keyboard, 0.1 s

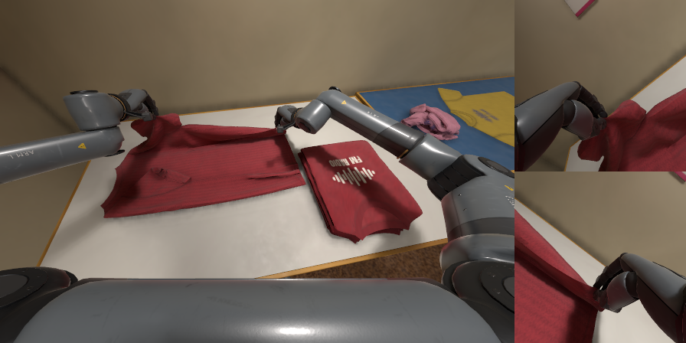R 92 469 549, -13 96 26, -24 -29 93, 0, tips 18 42 121, 24 57 124, 6 58 125, -13 52 121. L -350 363 483, -5 93 37, 10 37 -92, 0, tips 16 -43 121, 24 -57 125, 6 -56 125, -13 -50 121. Base. Head 0 55. Camera 535, 0 82 57, 100 0 0

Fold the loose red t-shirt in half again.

R> d1 s1 i1 L> d1 r1 s2
